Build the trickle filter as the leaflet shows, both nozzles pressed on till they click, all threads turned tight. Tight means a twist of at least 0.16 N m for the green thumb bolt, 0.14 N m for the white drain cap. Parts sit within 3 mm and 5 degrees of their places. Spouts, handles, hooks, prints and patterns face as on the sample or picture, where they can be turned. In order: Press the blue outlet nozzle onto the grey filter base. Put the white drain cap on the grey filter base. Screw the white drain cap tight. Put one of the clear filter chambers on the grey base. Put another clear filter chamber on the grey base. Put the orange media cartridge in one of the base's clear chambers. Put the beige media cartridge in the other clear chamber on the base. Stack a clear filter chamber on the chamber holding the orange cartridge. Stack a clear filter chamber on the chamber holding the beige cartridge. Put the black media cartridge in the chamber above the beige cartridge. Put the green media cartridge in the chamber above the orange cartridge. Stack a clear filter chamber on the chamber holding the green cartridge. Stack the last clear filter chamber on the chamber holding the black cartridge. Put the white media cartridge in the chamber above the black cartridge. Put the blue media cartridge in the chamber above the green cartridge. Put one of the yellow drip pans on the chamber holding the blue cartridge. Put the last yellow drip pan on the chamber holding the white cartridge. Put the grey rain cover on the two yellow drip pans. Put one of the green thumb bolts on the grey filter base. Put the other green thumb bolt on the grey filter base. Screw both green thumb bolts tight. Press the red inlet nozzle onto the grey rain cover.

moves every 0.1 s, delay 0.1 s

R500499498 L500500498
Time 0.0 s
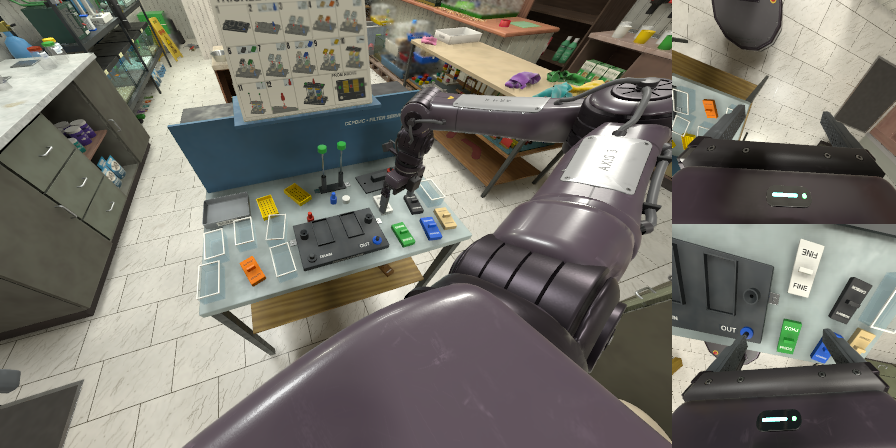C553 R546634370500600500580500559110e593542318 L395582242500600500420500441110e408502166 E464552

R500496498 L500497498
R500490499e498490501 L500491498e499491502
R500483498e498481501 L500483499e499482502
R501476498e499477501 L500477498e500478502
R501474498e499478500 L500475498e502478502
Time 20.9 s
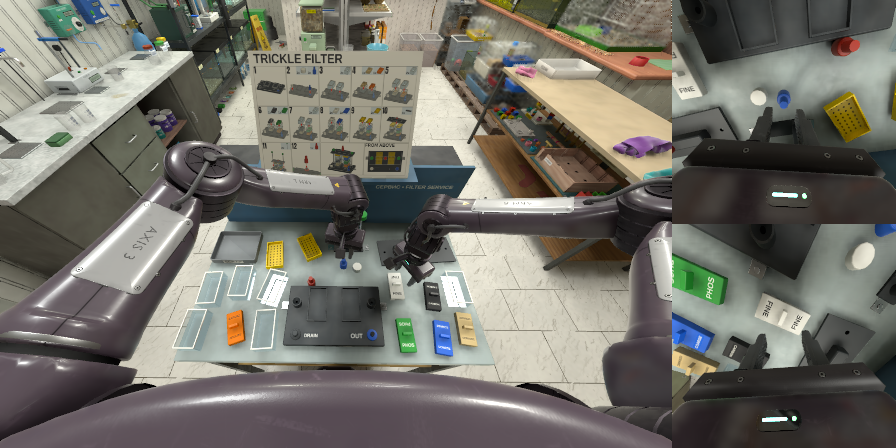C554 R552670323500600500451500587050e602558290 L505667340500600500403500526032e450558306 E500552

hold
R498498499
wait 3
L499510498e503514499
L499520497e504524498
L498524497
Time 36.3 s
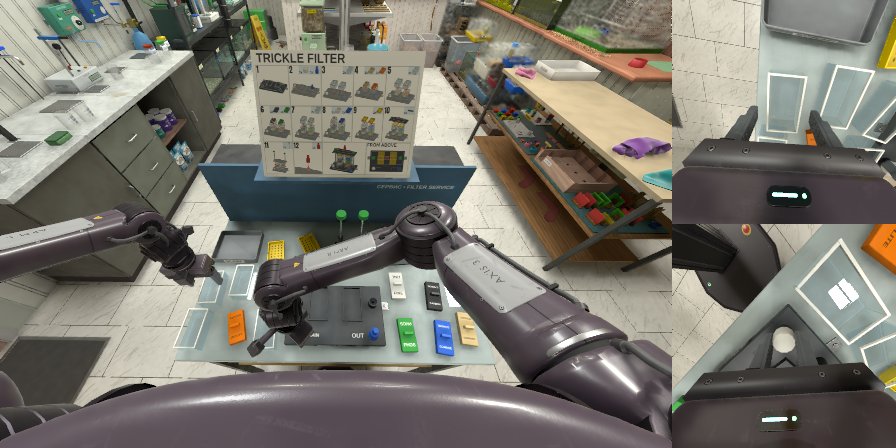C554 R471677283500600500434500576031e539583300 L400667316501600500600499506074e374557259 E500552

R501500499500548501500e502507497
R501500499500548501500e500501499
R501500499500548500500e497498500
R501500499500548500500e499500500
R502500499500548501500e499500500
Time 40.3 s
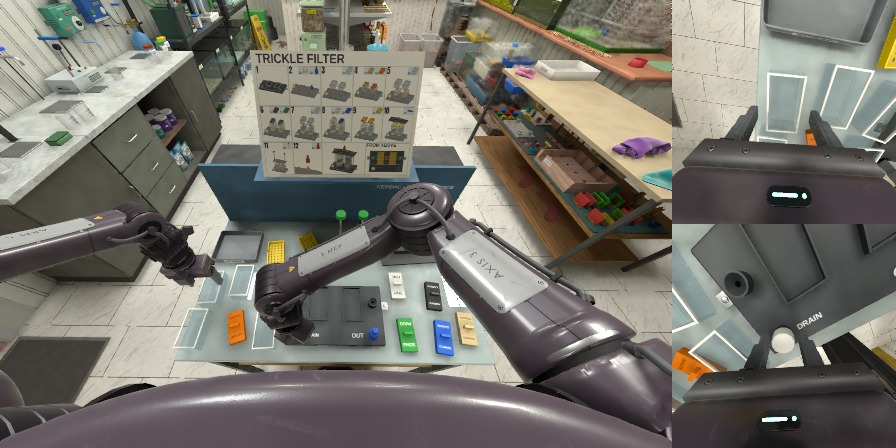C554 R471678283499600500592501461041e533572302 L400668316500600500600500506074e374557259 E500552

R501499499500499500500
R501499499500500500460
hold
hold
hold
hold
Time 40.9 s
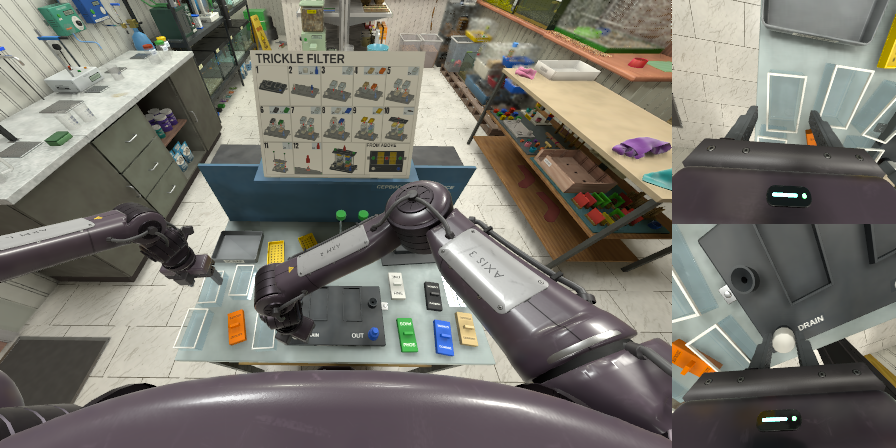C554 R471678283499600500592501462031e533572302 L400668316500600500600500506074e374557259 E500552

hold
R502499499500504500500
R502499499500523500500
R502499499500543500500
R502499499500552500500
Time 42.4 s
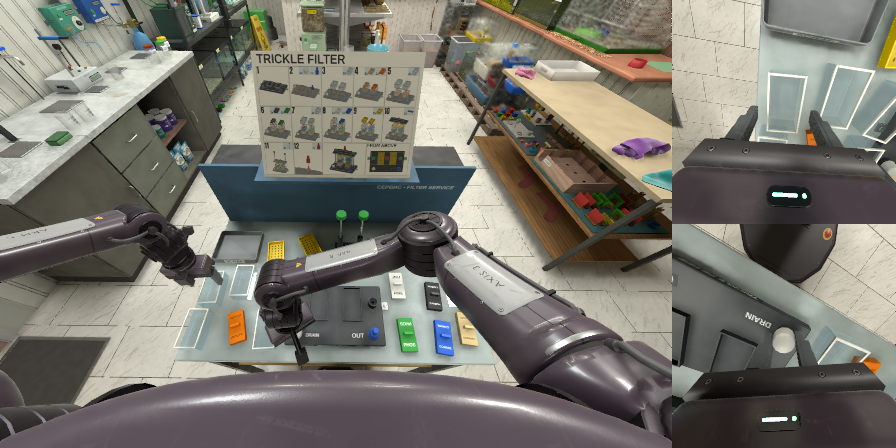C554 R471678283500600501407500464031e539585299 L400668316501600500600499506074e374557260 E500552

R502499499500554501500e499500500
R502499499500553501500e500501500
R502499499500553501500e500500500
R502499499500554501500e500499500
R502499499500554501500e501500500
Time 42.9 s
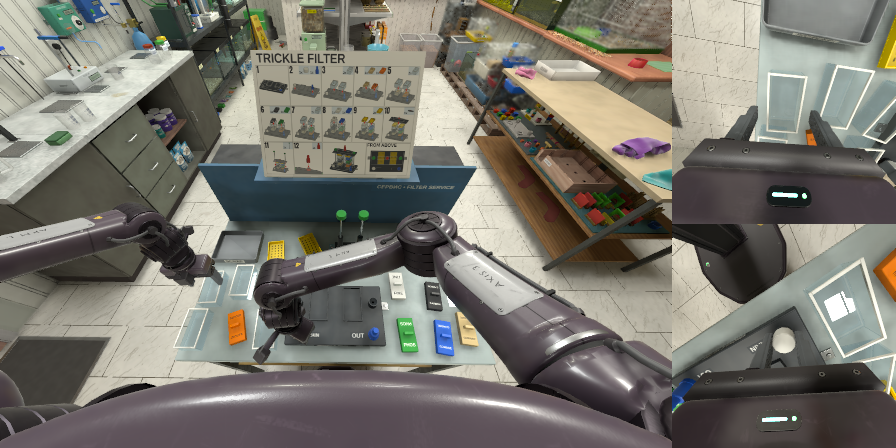C554 R471678283500600500421500561031e539585299 L400668316501600500600499506074e374557259 E500552

R502499499500553501500e500500500
R502499499500554501500e501501500
R502499499500554501500e500501500
R502499499500553501500e499499500
R502499499500553500500e500501499
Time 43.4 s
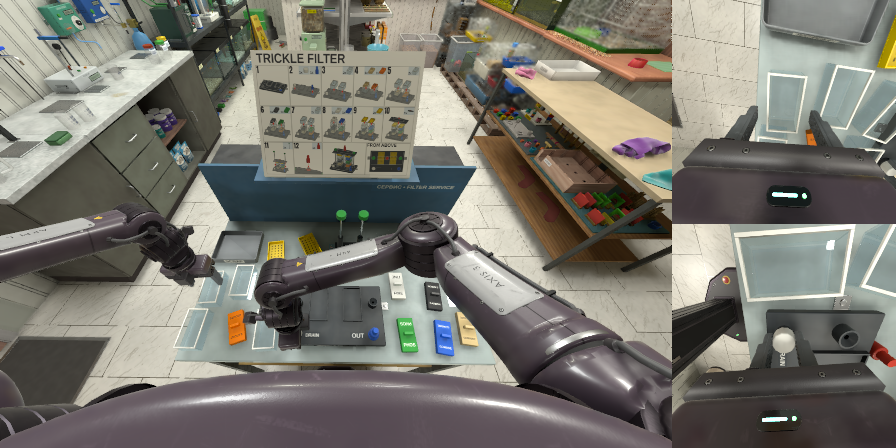C554 R471678283499600500511500599031e539586299 L400668316500600500600499506074e374557259 E500552

R502499499500554500500e499500500
R502499499500554500500e501503499
R502499499500549500511
R502499499500531500500
hold
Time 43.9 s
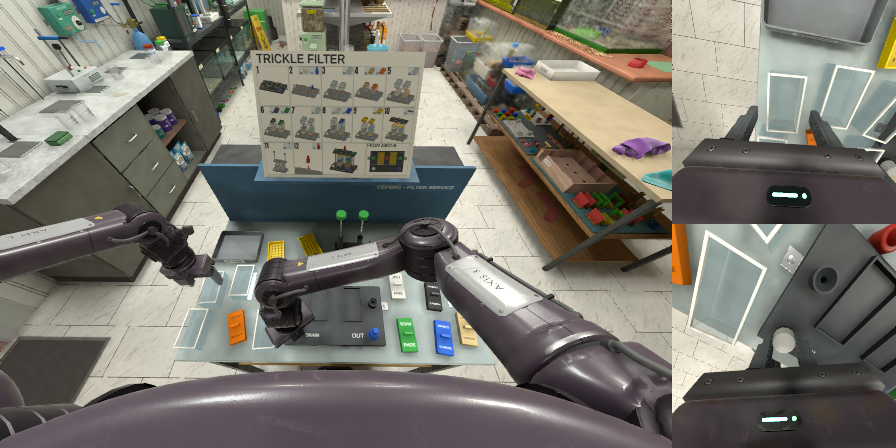C554 R471678283500600501583500555031e540589297 L400668316500600500600500506074e374557259 E500552

hold
R501499498500500501500
hold
R501500499
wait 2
R501499499500477500500
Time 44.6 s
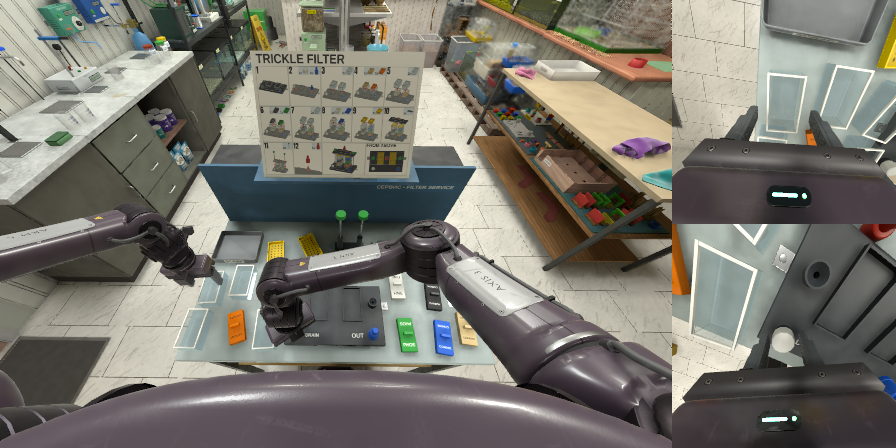C554 R471679283499600500584500554042e541589297 L400668316500600500600500506074e374557259 E500552

R501499499500454500500e491484506
R500499499501447500500
R500499499501447500500 L501499499
R501499499500447500500e490481505
R502499499500446499500
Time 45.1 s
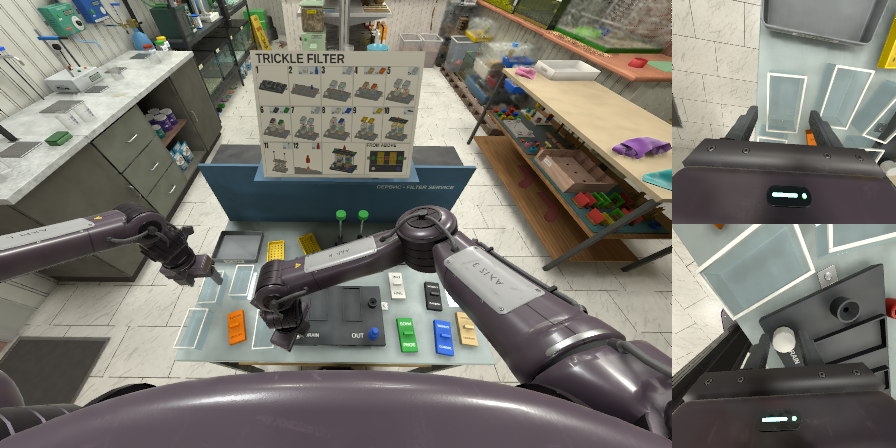C554 R471678283499600500515500599042e537580301 L400668316500600500600500506074e374557259 E500552

R501499499501446500500
R501499499501447500500e492488501
R501499499500447500500e496494500
R501500499500447500500e499499500
R501500499500447500500e500504499
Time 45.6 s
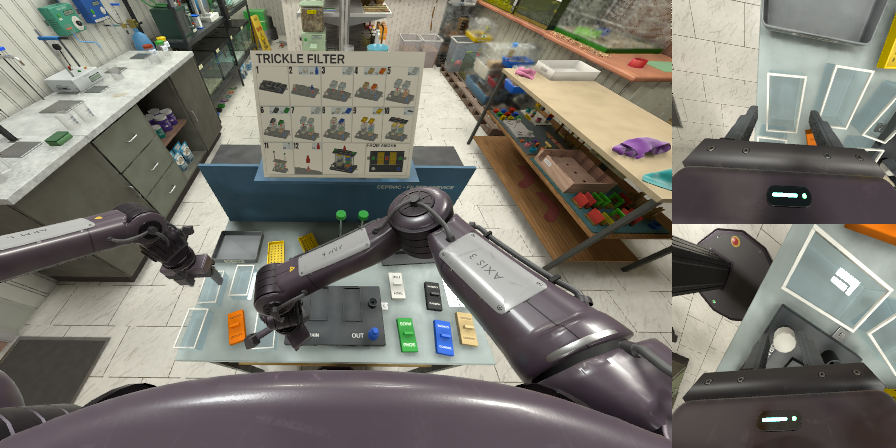C554 R471679283499600500423499564042e534574302 L400668316500600500600500506074e374557260 E500552

R501499499500447500500e499499500
R501499499501446500500e498497500
R501499499501446500500e500501500
R501499499500447500500e500504499
R501500499500447500500e499499500
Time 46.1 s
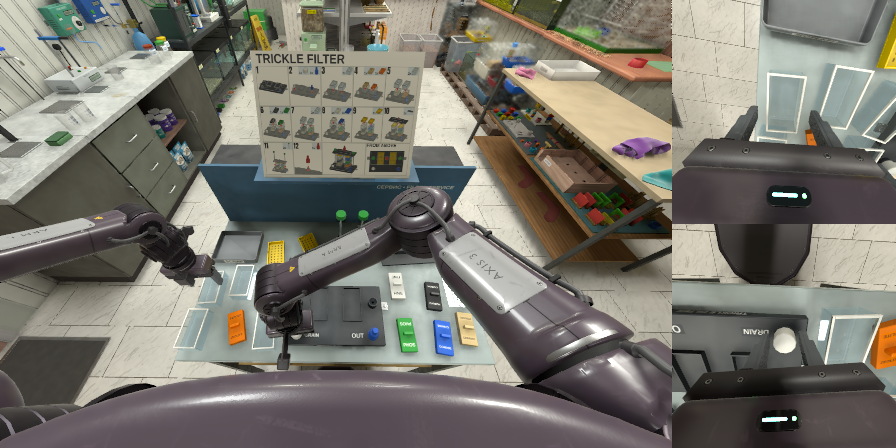C554 R471678283500600500405500468042e534575301 L400668316500600500600500506074e374557259 E500552

R501500499501446500500e499498500
R501499499501446500500e499502499
R501499499500447500500e501501500
R501500499500447500500e500500500
R501499499500447500500e500500500
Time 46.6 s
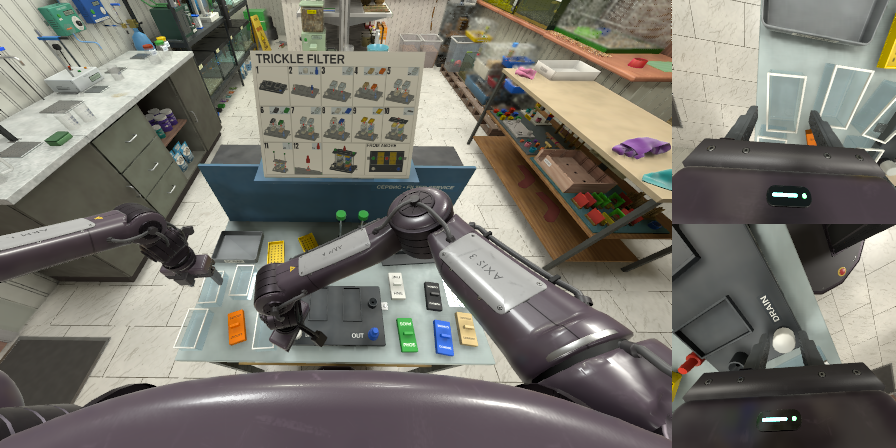C554 R471678283499600500478500402042e534574301 L400668316500600500600500506074e374557260 E500552

R501499499500446500500e499499500
R501499499501446500500e499499500
R501499499501446500500e497500499
R501499499500447500500e497497500
R501500499500450500500e500500500
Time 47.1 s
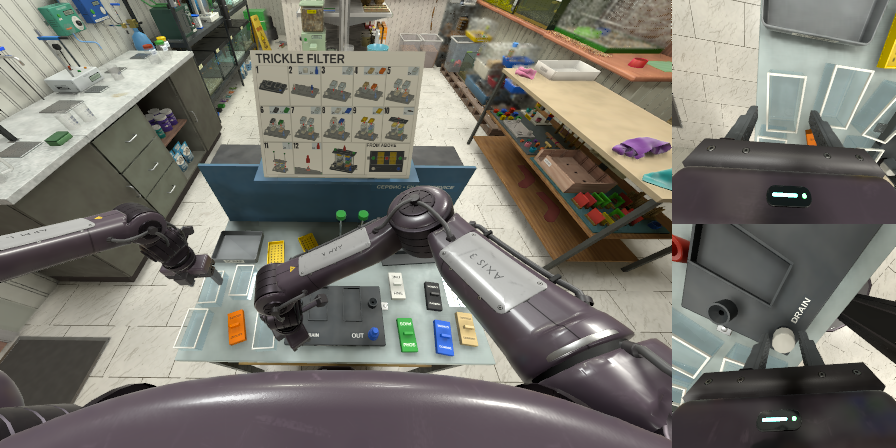C554 R471678283500600500572501431042e533574302 L400668316500600500600500506074e374557259 E500552

R501500499500469500500
R501499499500490500500
R501499499
R501499499501500500460
R501499499500500500460
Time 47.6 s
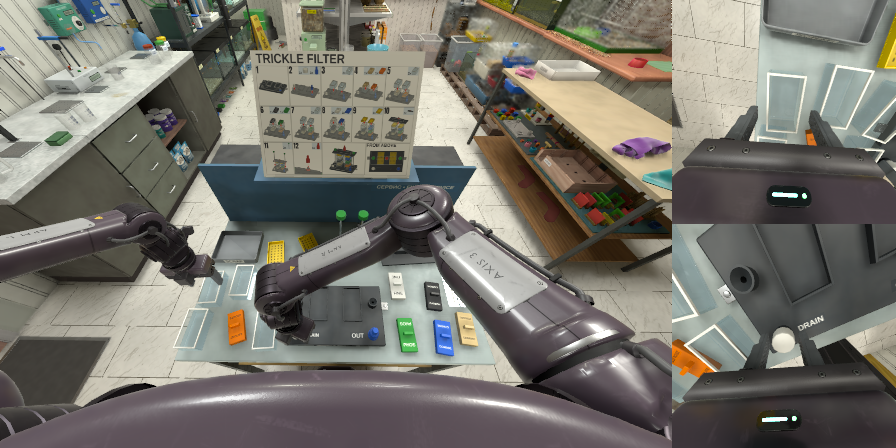C554 R471678283499600500593501462042e533574302 L400668316500600500600500506074e374557259 E500552

R501499499500500500460
hold
hold
R502500499500500500490
R502500499500504500490
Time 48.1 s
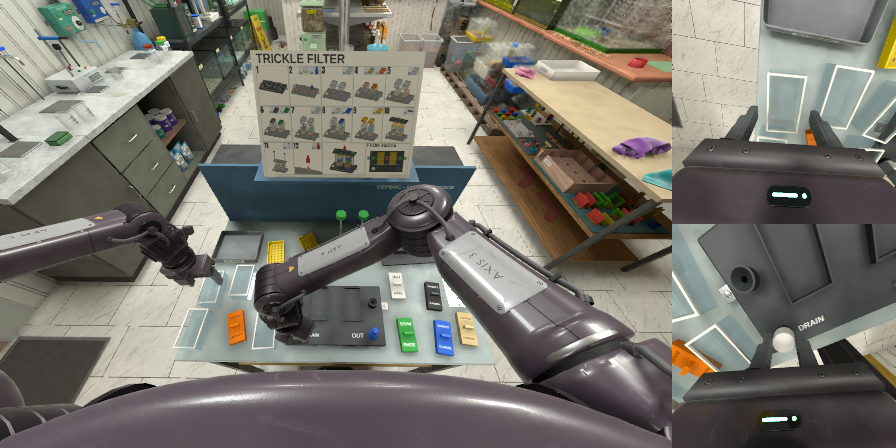C554 R471678283499600500593501462031e533573302 L400668316500600500600500506074e374557259 E500552

R502500499500523500490
R502500499500542500500
R502500499500551500500
R502500499500553500500e509521495
R502500499499553501500
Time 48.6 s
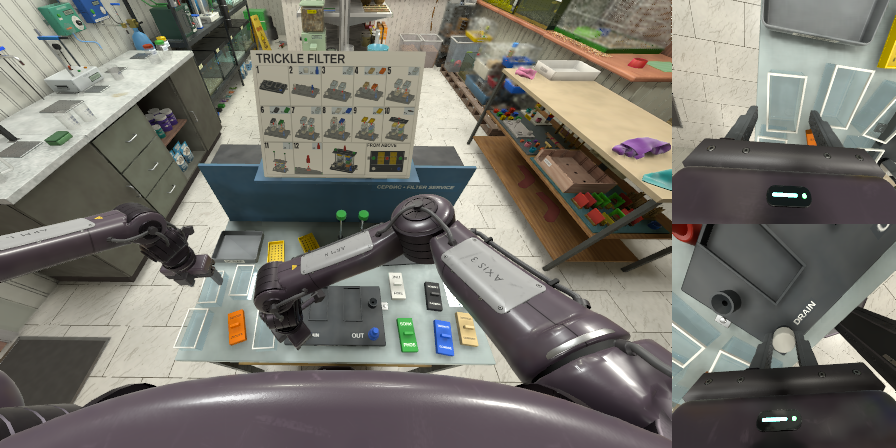C554 R471678283500600501552501414031e537581300 L400668316501600500600499506074e374557259 E500552

R502500499499553501500
R502500499500553500500e502508497
R502500499500553500500e498500499
R502500499499553500500e499499500
R502500499499553500500e498499500
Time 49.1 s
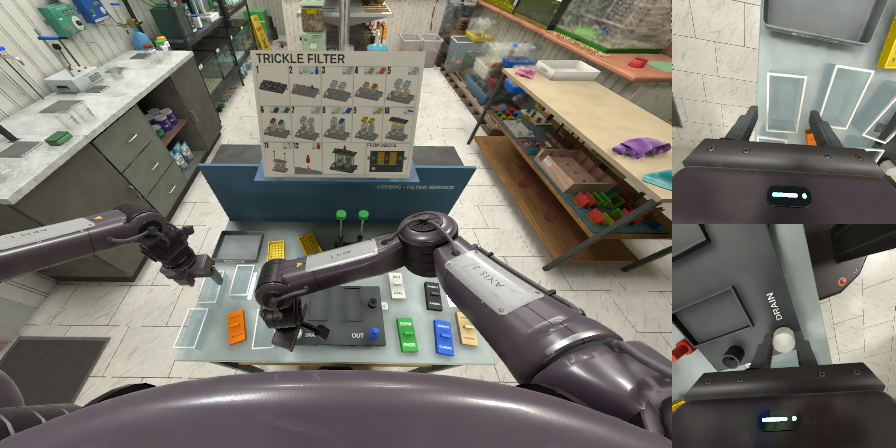C554 R471679283499600501455500411031e539586299 L400668316500600500600499506074e374557260 E500552

R502500499499553500500e499501500
R502500499499553501500e499500500
R502500499500553501500e499499500
R502500499500553501500e500502499
R502500499499553501500e500501500
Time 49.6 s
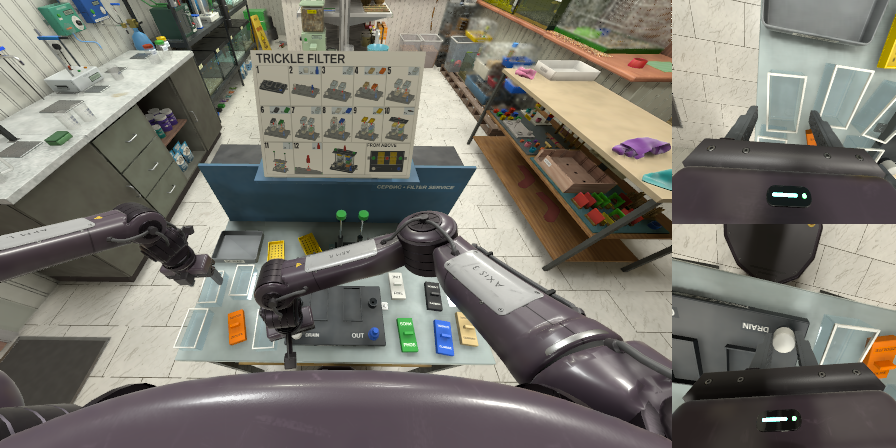C554 R471679283500600501400500491031e539586299 L400668316501600500600499506074e374557260 E500552

R502500499499553501500e500500500
R502500499500553501500e500500500
R502500499500553501500e500500500
R502500499500552501500e501502499
R502500499500553501500e500500500
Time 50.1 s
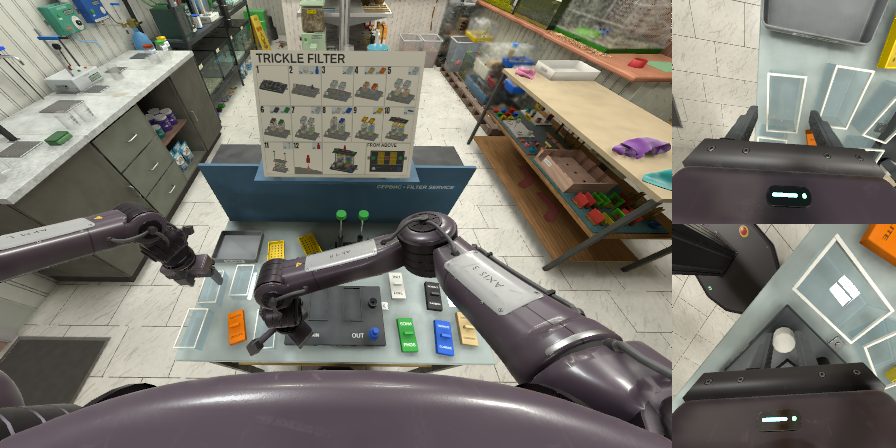C554 R471679283500600500439500579031e539586299 L400668316500600500600499506074e374557259 E500552

R502500499500553501500e500500500
R502500499500551500500e499500500
R502500499500542500500
R502500499500532500500e499500500 L501500499
R502500499500529500500e498496501 L502506499
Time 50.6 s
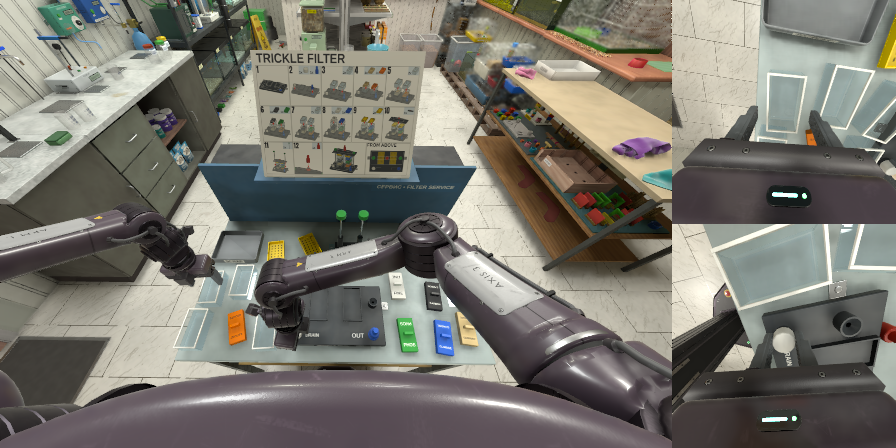C554 R471678283500600500524500597031e539586299 L400668316500600500600500506074e374557259 E500552

R502500499500528500500 L502513498
R502500499500528500500 L501516498
R501500499500529500500e500501499 L501516499500500501500
R501500500500530501500e497496501 L501516499
R501500500500528500500 L501515499
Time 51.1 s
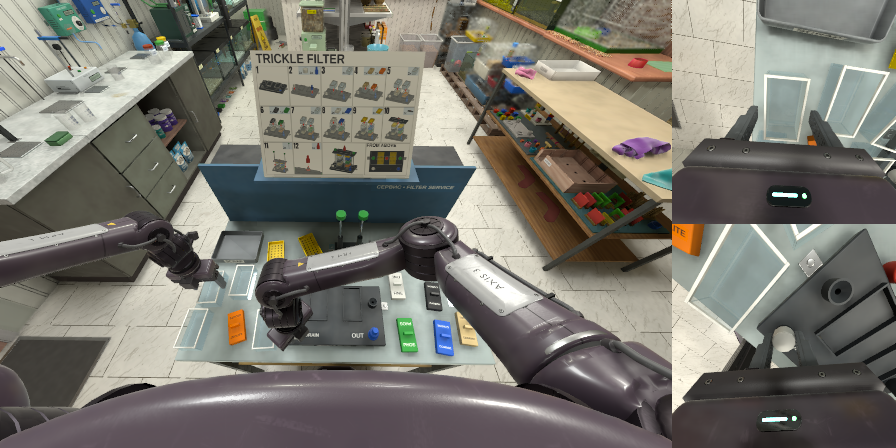C554 R471679283500600500569500573032e539587299 L400676316500600500600500506074e376560264 E500552

R500499500500518500500 L501511499
L501506500
R501499500 L501502499
hold
hold
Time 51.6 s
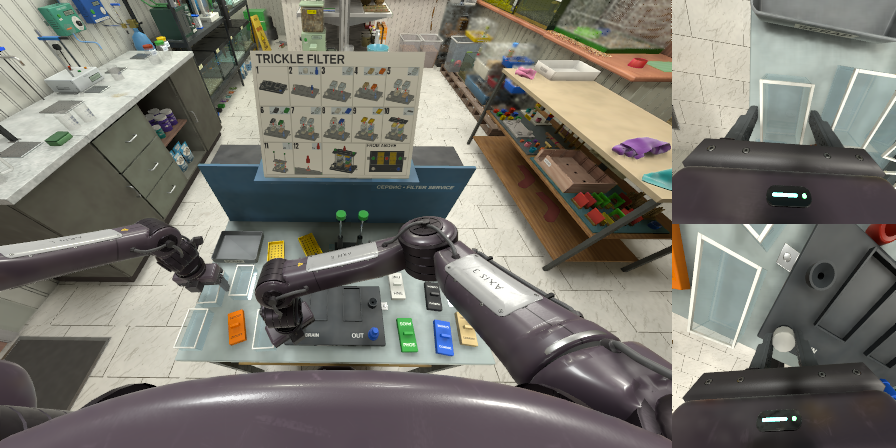C554 R471679283500600500582500557031e540588298 L400681316500600500600500506074e376561265 E500552

hold
R501499500501501500511 L501499499500500500480
hold
hold
hold
hold
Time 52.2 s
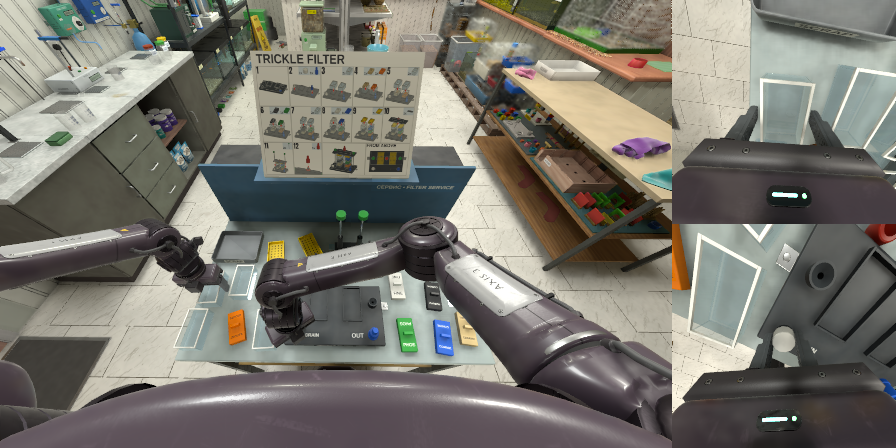C554 R471679283500600500582500557042e540588298 L400681316500600500600500506060e376561265 E500552

hold
R501498498 L501497499
R501488498 L501488499
R502478499500499501500e500483508 L502476499
R506476500500494500500e501475511 L508465498500501500500
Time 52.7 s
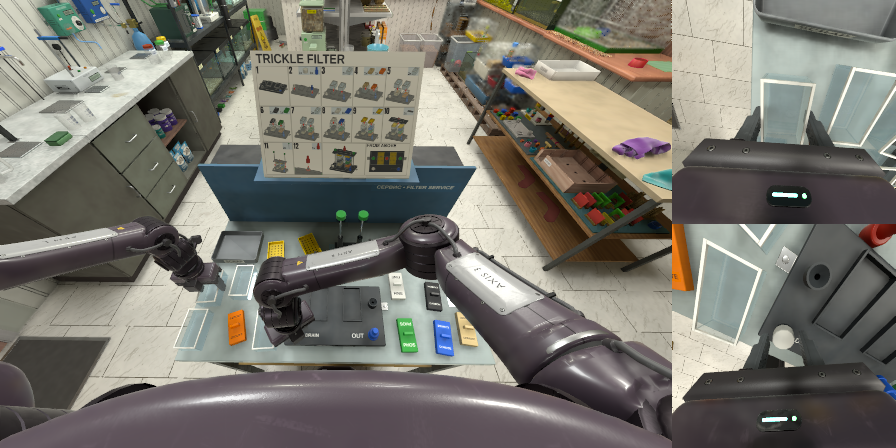C554 R471674283499600501582500557042e540584299 L400676316500600500600500506058e375559263 E500552

R512479502500489500532e504471512 L515458497
R522487504500485500500e512467513 L529463496500501500500
R532493507500482500500e521472511 L542474494
R536495509500481500500e529481508 L550484493499501500500
R536495509500481500500e530486505 L553491493499502500500
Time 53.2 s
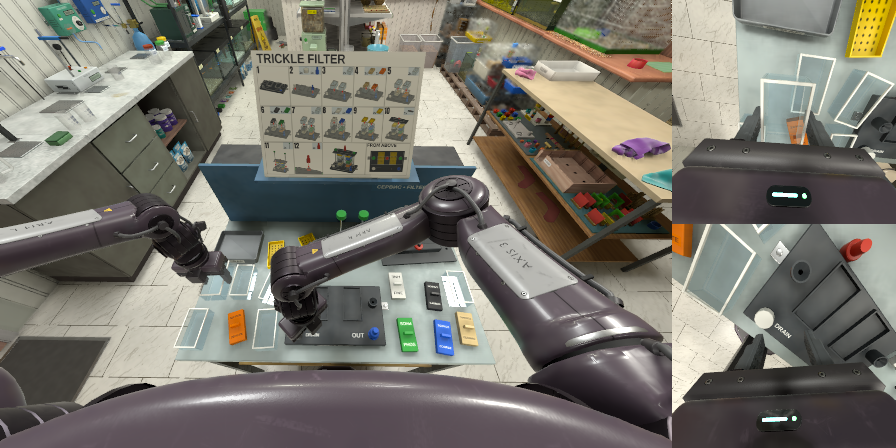C554 R484667287499600501562500578072e549570306 L418659314500600500600500504058e376555264 E500552

R535496508500481499500e530486504 L553495492
R535496508500482499500 L552498491500501500500
R534495507500482500500 L552501491
R534495507500481500500 L552503492
R535495508500481500500e535491495 L552505492500501500500
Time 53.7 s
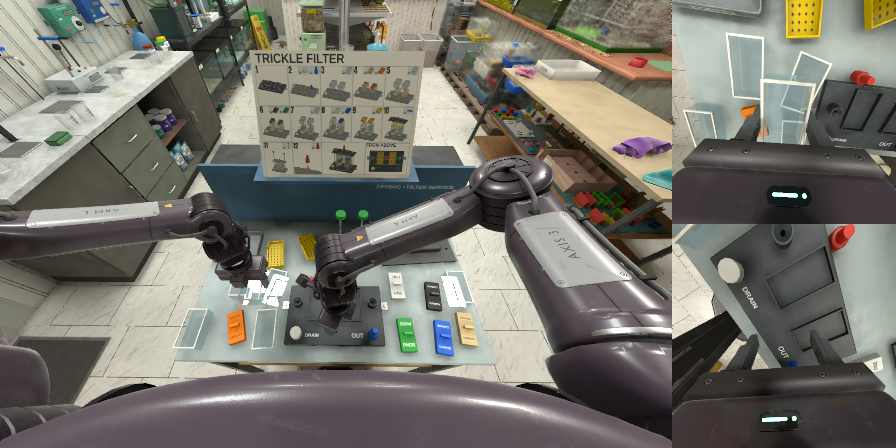C554 R502665292499600501530500595074e567562306 L446659310500600500600500503058e387557281 E500552

R536495509500481500500 L552505492
R536496508500481499500 L553505492500501500500e540508532
R535496508500482499500 L552506492e542508529
R534496508500482500500 L548506493501501500500
R534495508500481500500 L544506493
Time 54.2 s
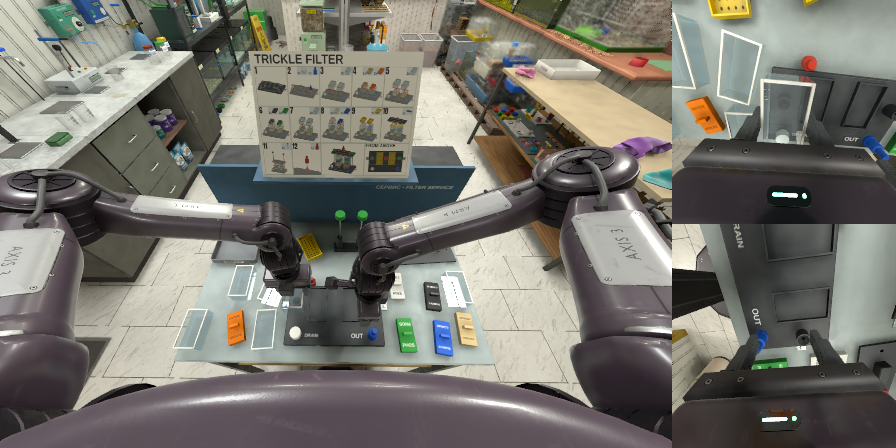C554 R521663297500600500495500600074e584556301 L474663306499600500600501501058e408562298 E500552

R534495508500481500500 L534508494500501499500
R534496508500481500500 L522511496
R534496508501481500500 L510511498
R533496508501481499500e529499479 L502508499
R533497508500481499500e530504476 L499504499
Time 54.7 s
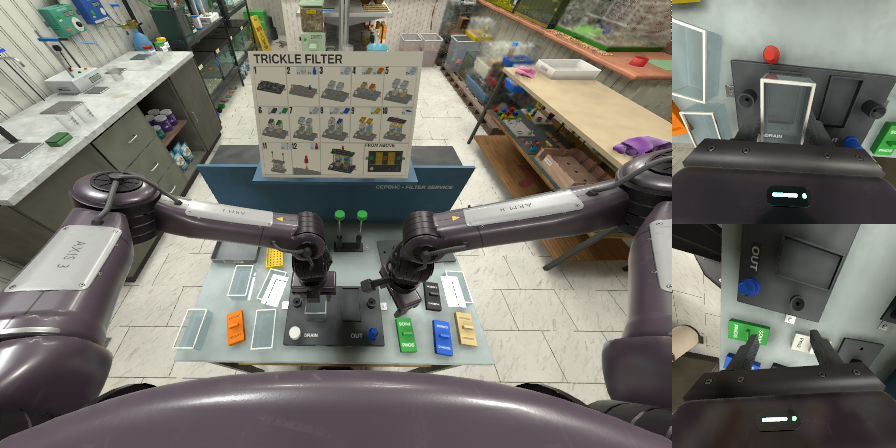C554 R540660302499600501459499591074e601551291 L484668305500600499600500500058e418567302 E500552

R533498508500481500500e528507475
R534498508500481500500e525506475
R534499507500481499500e521503476
R534499509501482499500e518504478
R534500509500481500500e516504479
